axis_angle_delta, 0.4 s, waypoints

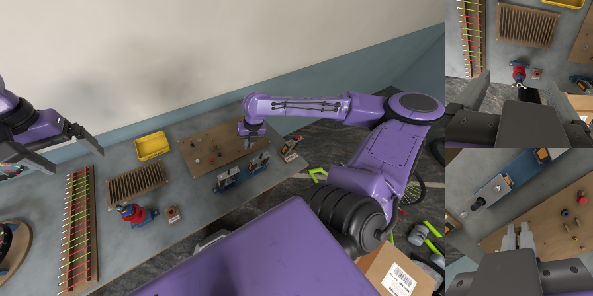R 400 -298 113, 0 0 -100, 38 92 -1, 9. L 443 201 312, 0 0 -100, 0 -100 0, 94. Base. Head -27 55. Camera 115 -33 620, 52 -26 -82, -45 -89 0

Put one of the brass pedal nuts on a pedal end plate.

right position: -3.5 8.5 3.0; rotation: 0.01 0.00 1.00 53.1; gripper: 0.0
left position: 0.1 0.0 0.1
base: -0.1 0.0 0.0
